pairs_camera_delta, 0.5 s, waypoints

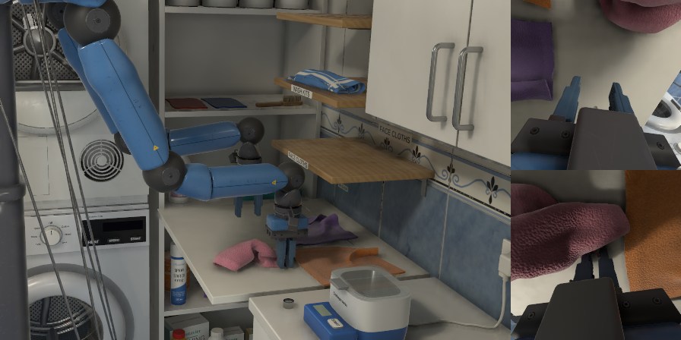R 75 232 1755, -4 97 25, 96 -3 28, 13. L -21 113 1898, -3 97 25, -95 5 -31, 45. Base. Camera 677, 3 -97 -25

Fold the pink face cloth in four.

R: position x=-3 y=+2 z=-1 rotation rx=-0.1 ry=+0.0 rz=+0.0 grip=-8 | L: position x=+0 y=+0 z=+0 | base forward=+0 left=+0 turn_left=+0.0
